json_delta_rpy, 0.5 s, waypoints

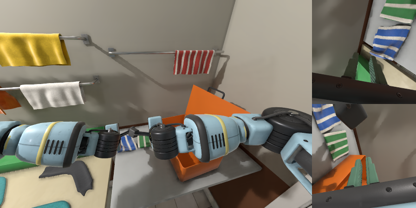R 576 -16 1020, 86 14 -49, 48 9 87, 10. L 613 162 951, 80 14 -58, -57 -11 -82, 25. Base. Head -4 29. Camera 201 -7 1348, 87 -7 -48, -8 -100 0

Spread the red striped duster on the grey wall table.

{"right": {"position": {"x": 13.4, "y": -12.9, "z": 24.2}, "rotation": {"roll": 0.3, "pitch": -2.3, "yaw": -0.5}, "grip": 0.12}, "left": {"position": {"x": 4.6, "y": -5.7, "z": 15.7}, "rotation": {"roll": 1.3, "pitch": -5.7, "yaw": 0.0}}, "head": {"pan": 0.0, "tilt": -0.1}}
